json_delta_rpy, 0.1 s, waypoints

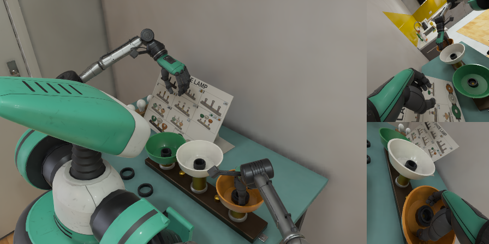R 418 -176 119, 0 -1 -100, 76 65 -1, 69, tips 15 5 124, 24 89 126, 7 89 126, -10 41 66, -21 39 59. L 539 227 273, 3 -15 -99, -17 97 -15, 27, tips 15 -25 125, 21 -68 125, 4 -67 125, -13 -68 122, -27 -71 109. Base. Camera -137 -504 823, 57 59 -57, 71 -71 -1

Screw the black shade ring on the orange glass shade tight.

{"right": {"position": {"x": 0.5, "y": -0.4, "z": -0.6}, "rotation": {"roll": 0.8, "pitch": 0.3, "yaw": 46.7}, "thumb": {"thumb_x": 0.1, "thumb_y": -0.4, "thumb_z": 0.0}, "index": {"index_x": -0.3, "index_y": 0.6, "index_z": -0.1}, "middle": {"middle_x": 0.0, "middle_y": 0.6, "middle_z": 0.0}, "ring": {"ring_x": 0.0, "ring_y": 0.1, "ring_z": -0.4}, "little": {"little_x": 0.2, "little_y": 0.0, "little_z": -0.2}}, "left": {"position": {"x": 0.4, "y": 0.6, "z": -0.2}, "grip": 0.27, "thumb": {"thumb_x": 0.1, "thumb_y": 0.0, "thumb_z": -0.1}, "index": {"index_x": 0.0, "index_y": -0.7, "index_z": 0.0}, "middle": {"middle_x": -0.4, "middle_y": -0.1, "middle_z": 0.2}, "ring": {"ring_x": 0.0, "ring_y": -0.6, "ring_z": -0.1}, "little": {"little_x": -0.1, "little_y": -0.8, "little_z": 0.0}}}
